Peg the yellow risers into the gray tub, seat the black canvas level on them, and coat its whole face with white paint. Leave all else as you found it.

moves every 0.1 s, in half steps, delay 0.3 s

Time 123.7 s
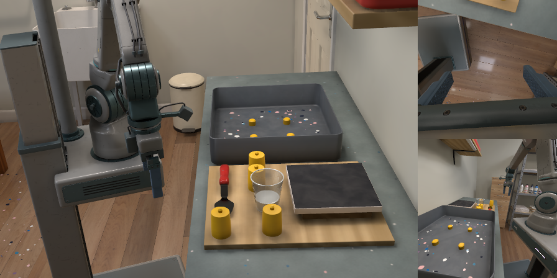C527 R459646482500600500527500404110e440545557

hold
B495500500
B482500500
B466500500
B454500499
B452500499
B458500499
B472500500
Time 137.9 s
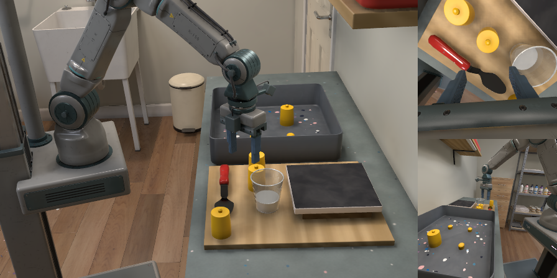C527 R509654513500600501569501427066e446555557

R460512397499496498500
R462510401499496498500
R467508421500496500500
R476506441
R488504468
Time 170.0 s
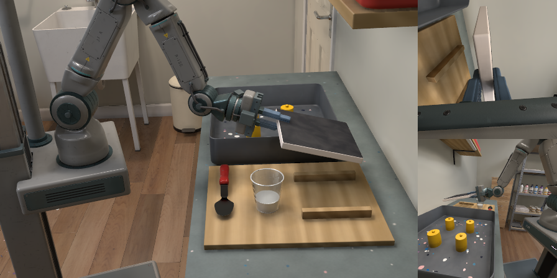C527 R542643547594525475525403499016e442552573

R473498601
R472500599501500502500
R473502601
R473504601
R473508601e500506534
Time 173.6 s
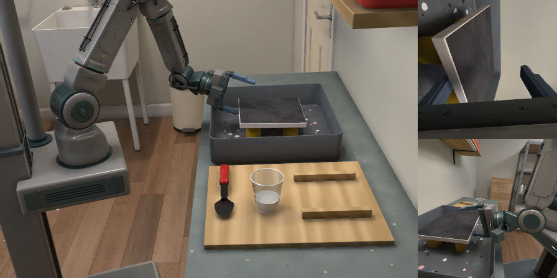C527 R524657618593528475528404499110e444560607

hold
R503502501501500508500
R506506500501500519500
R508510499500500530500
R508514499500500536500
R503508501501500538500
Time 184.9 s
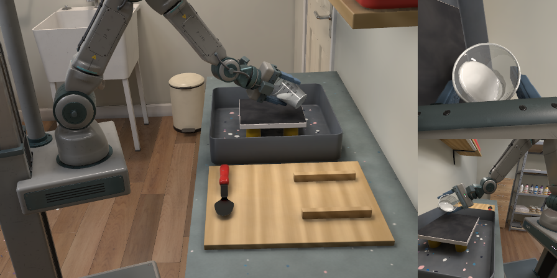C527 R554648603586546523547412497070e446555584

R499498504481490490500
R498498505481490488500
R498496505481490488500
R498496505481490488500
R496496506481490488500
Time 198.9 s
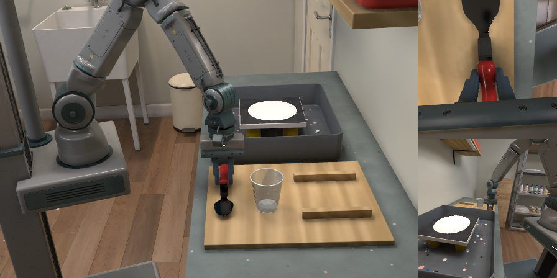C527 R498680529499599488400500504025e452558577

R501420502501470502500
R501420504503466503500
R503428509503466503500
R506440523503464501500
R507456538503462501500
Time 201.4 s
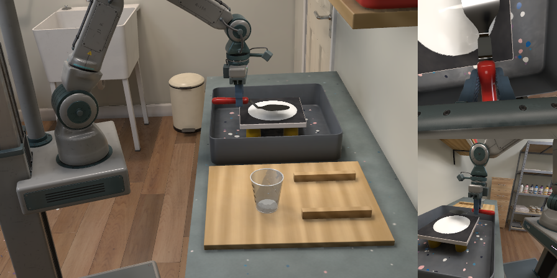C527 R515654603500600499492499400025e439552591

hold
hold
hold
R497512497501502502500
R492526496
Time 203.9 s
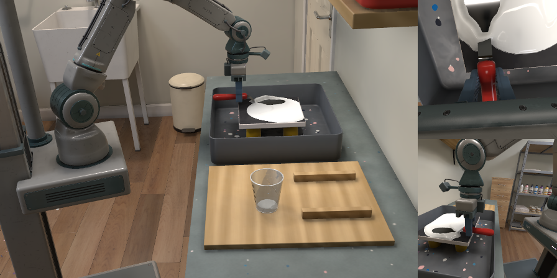C527 R512661628499600500495500400025e442557601

R464498441
R465500440
R463500439
R465500440
R469500439
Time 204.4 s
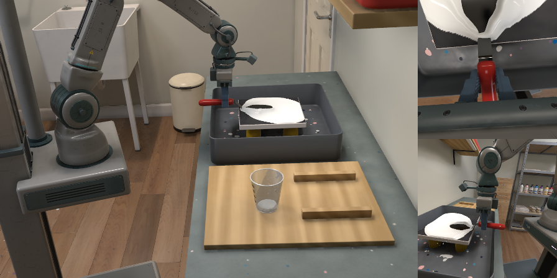C527 R501661614498600500495500400025e435551593

R479500442
R511498454
R546500468
R566502476
R566500478
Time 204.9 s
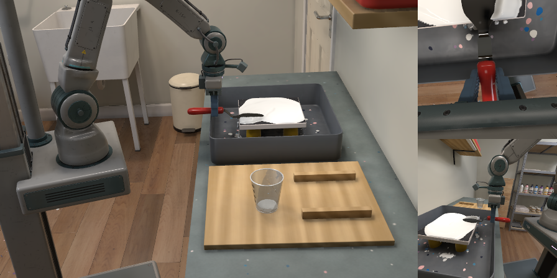C527 R496661599498600500495500400025e430547587

R565500479e542522510
R567500480
R567500480
R566500478
R564500483
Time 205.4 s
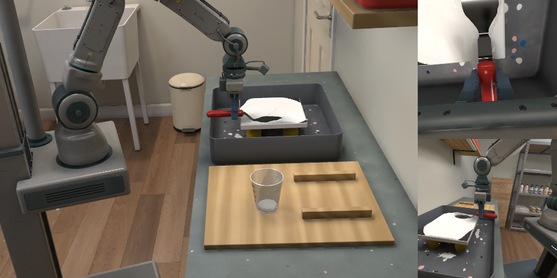C527 R513661593497600500495500400025e442553589

R560500495
R541500525
R521500552
R512500568
R510502569
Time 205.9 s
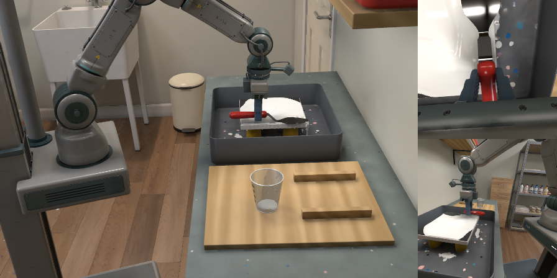C527 R529661591497600500495500400025e453561590

R512500568
R510500569
R510500569
R512500568
R512500568
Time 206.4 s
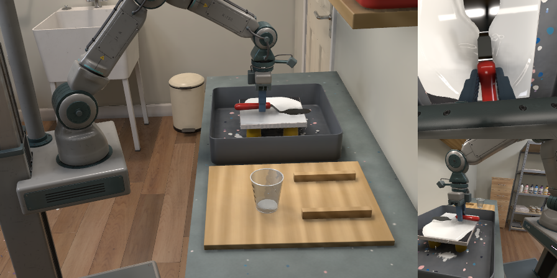C527 R532661609497600500495499400025e455565597

R512500568
R509500565
R499500562
R473500542
R446500522
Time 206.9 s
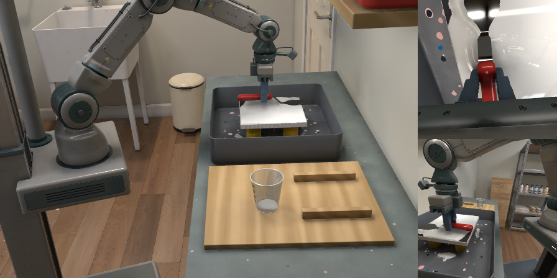C527 R535661628497600499495499400025e458570605

R431500508
R430500506501500502500
R432500506
R430500506
R430500506
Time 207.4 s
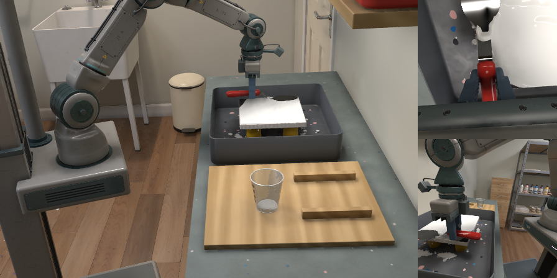C527 R522662634498600500495500400025e450564607

R432500506499500503500
R433500503
R437500495
R457500471
R482500445
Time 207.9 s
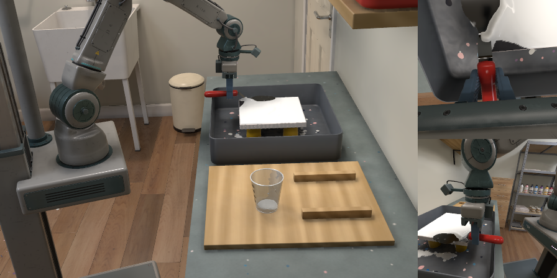C527 R504662636497600500495499400025e438556605

R496500429
R497500427
R494500430
R492500431
R489500429
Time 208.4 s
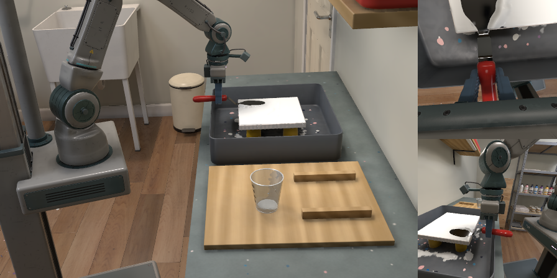C527 R498662623497600500495500400025e433551598

R487500430501500502500
R488500432
R488500432
R488500432
R493500434
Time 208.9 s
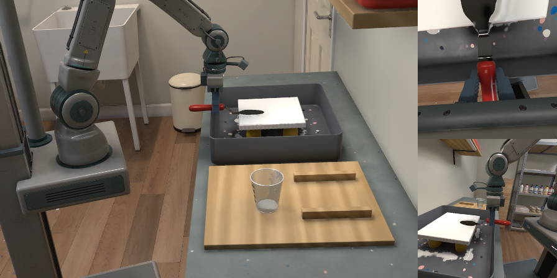C527 R495662605496600501496500400025e430548590

R510500445
R527500458
R523500477498500501500
hold
hold
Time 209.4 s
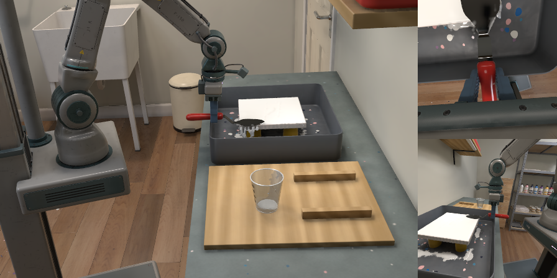C527 R496662589496600501495500400025e430547585

hold
hold
hold
hold
hold
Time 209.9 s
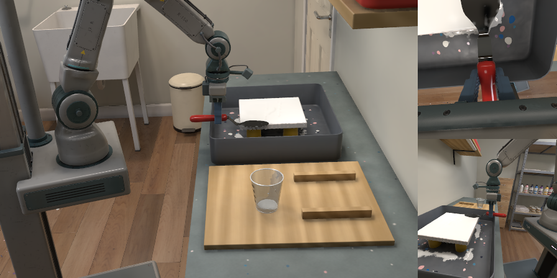C527 R497661588496600500495500400025e431547585

hold
R501492491500506500500
R500482483500514500500
R501472474499522498500
R502466465497526499500
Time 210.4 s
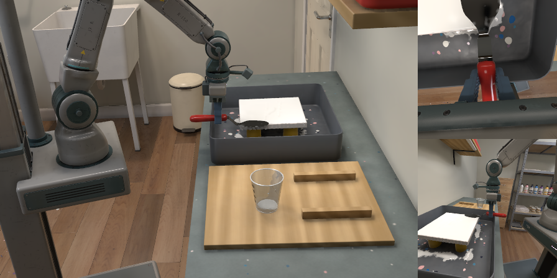C527 R497661588496600500494500400025e431547585

R503470461497528499500
R502480463497528499500
R502488471499522498500
R501492478499516498500
R502496487
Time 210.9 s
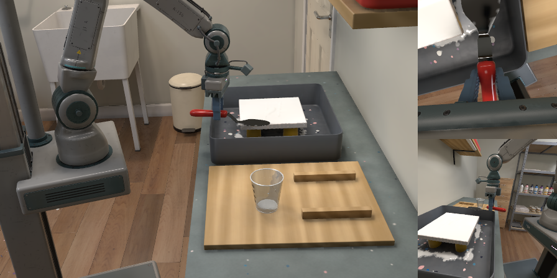C527 R497654579497600499471498404025e427545582

hold
hold
R501500502500502500500
hold
R500500500500500500500
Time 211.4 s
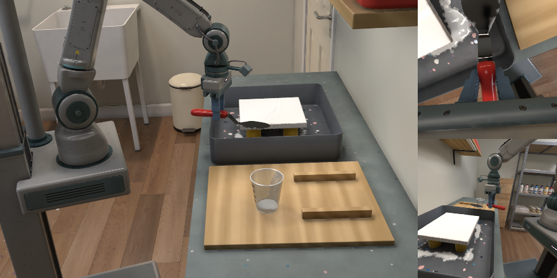C527 R497653576498600499464498407025e426545581

R499500498500500500500
R500500489500508500500
R500500477497518499500
R502500463497526499500
R503500454497534499500
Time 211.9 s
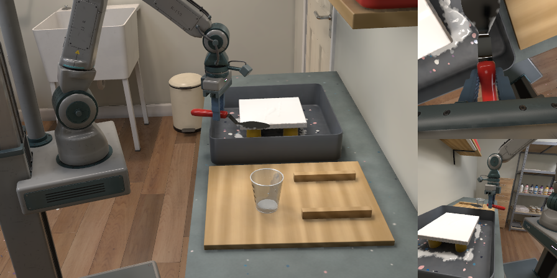C527 R497653575498600499461498408025e426545581

R504500452497538499500
R502500452497538497500
R502498452497536497500
R501498451497536499500
R503500450499538498500e510504503
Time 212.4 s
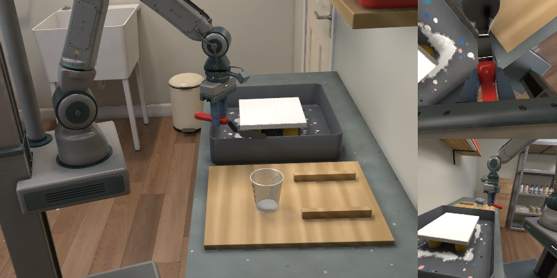C527 R498653564499600497435497424025e427545579

R503500450499538496500
R501500451497538497500
R501502451497538499500
R501510451497538499500
R501518451497536497500
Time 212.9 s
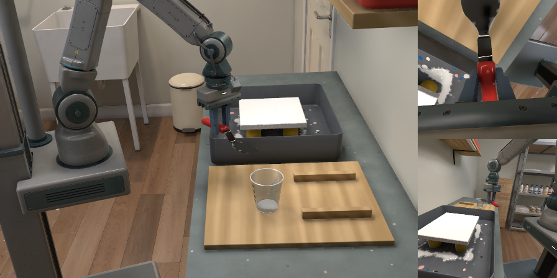C527 R498653550500600496413498451025e429546579

R501530451497536497500
R501542451497538499500
R504556452497538499500
R503566454497536497500
R500570466497526497500
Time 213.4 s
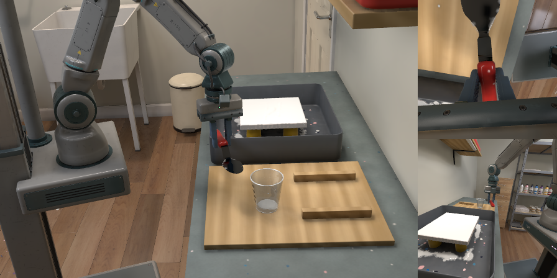C527 R498659537500600493401499484025e438550578

R499570479499514498500
R499556492
R499540498500502500500
R499520503
hold
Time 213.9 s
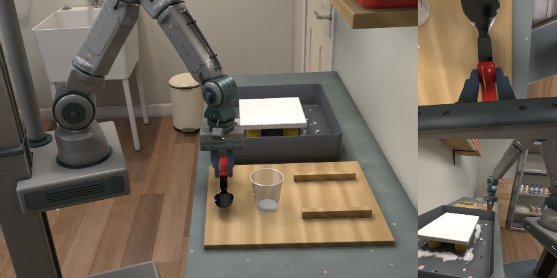C527 R498677529500600492400500504025e451558576

hold
R500500500500500500531
hold
hold
hold
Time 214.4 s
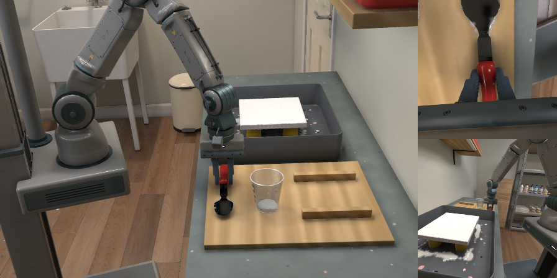C527 R498680530500600492400500504030e453559576

R500496500500500500504
R500478500
R500454500500500500508
R500428500
R500410500500500500508
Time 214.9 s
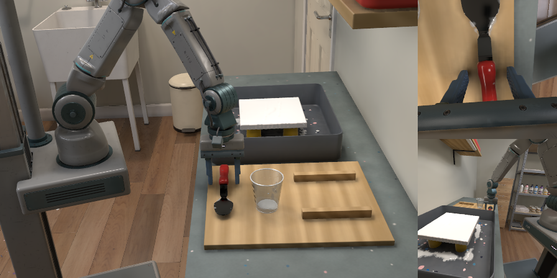C527 R498678530499600492400500504060e452558576

R500402500
R500404500500500500504
R500422500
R500442500
R502470499
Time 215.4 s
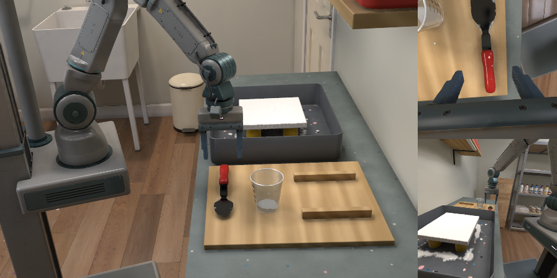C527 R498655530500600492400500504080e438550578

R502490499
hold
hold
hold
hold
